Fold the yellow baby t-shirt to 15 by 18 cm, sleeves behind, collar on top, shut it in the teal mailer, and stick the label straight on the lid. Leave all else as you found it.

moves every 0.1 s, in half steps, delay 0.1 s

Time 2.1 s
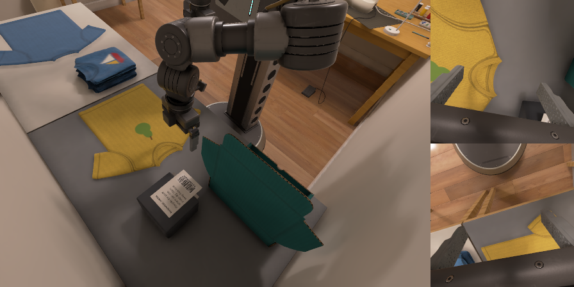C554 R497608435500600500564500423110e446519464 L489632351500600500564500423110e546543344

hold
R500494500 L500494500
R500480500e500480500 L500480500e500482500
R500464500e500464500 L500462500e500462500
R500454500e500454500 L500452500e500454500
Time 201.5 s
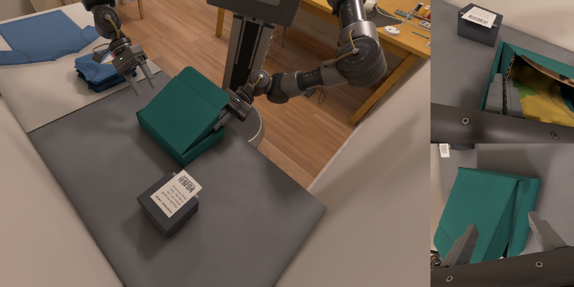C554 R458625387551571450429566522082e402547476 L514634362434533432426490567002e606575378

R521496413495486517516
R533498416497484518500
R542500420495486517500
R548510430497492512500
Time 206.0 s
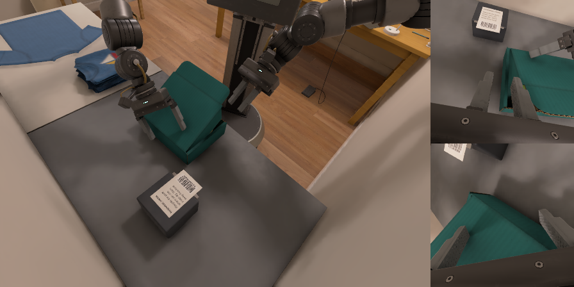C554 R479636355545576454414550498105e431552441 L527609364443561445430499571028e617533378

L461492545509500490500
L452494555508500492506e392446523
L451494559508498492500e391450529
L453496558506498491503e399466531
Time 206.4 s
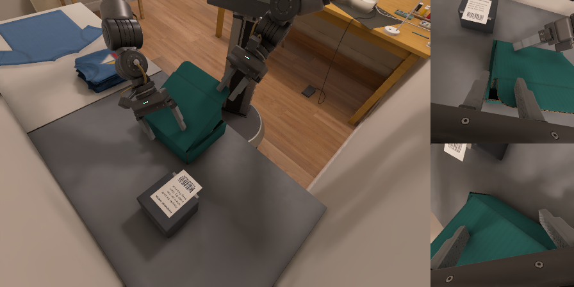C554 R479636355546576454414550498105e431552441 L518607374447568449430499571039e600522381

L459502551e416478529
L463506544502500499504e426486528
L466508541
L467510539500500500504
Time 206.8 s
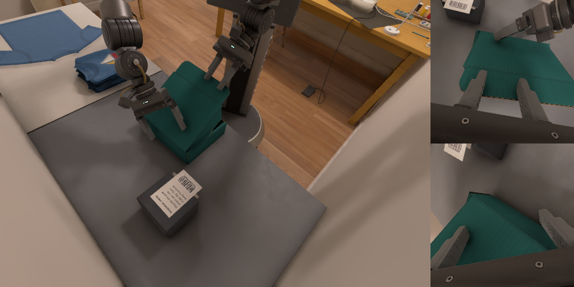C554 R478636355546576454414550498105e431552441 L510608385450571450429499571046e581517387

L473510532
L482508522
hold
hold
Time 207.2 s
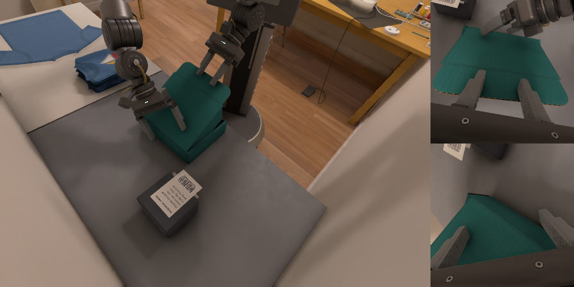C554 R478636355545577454414550498105e431552441 L504609391450571450429499571050e570517391

hold
hold
R502500501501500498497 L501498502
R502500501503500497496 L501498504
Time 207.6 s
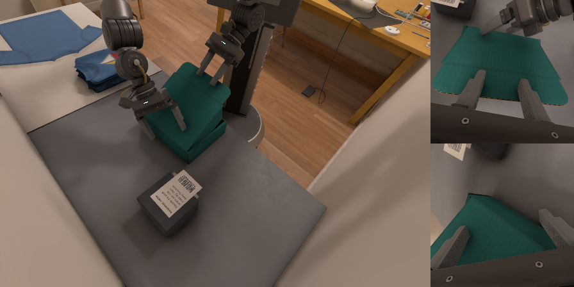C554 R479636355545577454414550498105e431552441 L505609391450571450429499571050e570517392

R504502501503500497495 L505496505
R506502502502500499500 L507494506
R508502502502500499497 L508494508
R508500502503500497500 L508494515
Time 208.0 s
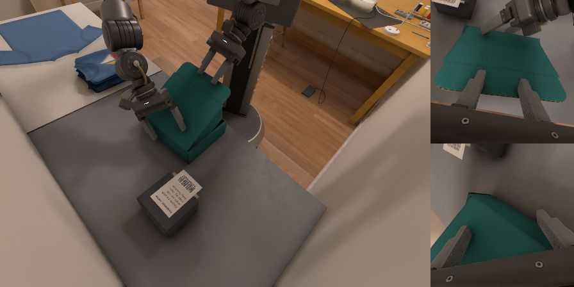C554 R480636355547576456415552499095e431553440 L506608392450571450429499571050e570516392

R505502503503500497496 L507496527497496503500
R503502503502500499500 L504500540492494506500
L500500546490492506500
L497500541490492506500
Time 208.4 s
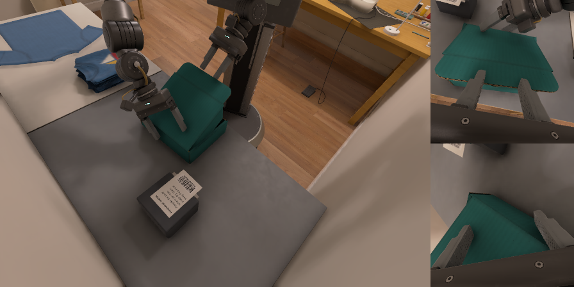C554 R481636355548576457416554500091e431553440 L507608398449568447428499569050e562513398

L498504524493494504500
L500510506
L499514496
L498516493
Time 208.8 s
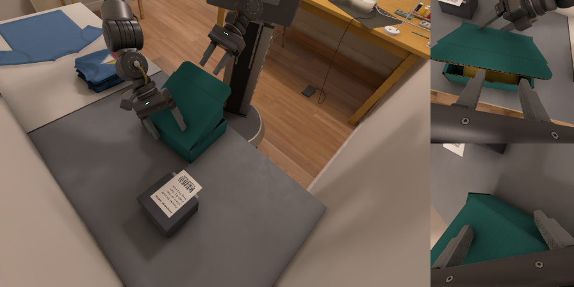C554 R480636356548576457416554500091e432553440 L507609403449564442425500566050e548513410

L497514497
L498510499
hold
hold
